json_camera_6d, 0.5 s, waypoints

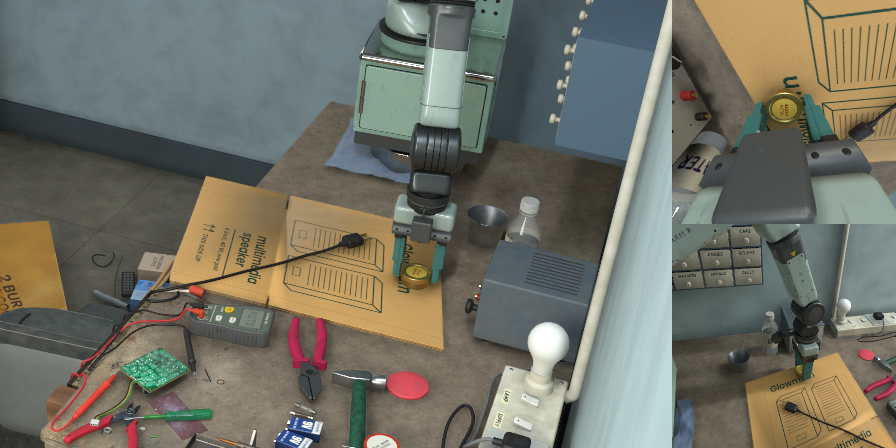R 133 75 1834, -9 86 50, -97 -18 13, 53. Camera 1006, 10 -86 -50
{"arm": {"position": [0.133, 0.075, 1.834], "rotation": [-0.206, 0.477, -0.854, -0.974, -0.181, 0.134], "gripper": 0.053}}

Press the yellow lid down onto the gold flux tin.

{"arm": {"position": [0.133, 0.069, 1.832], "rotation": [-0.209, 0.478, -0.853, -0.974, -0.182, 0.137], "gripper": 0.044}}
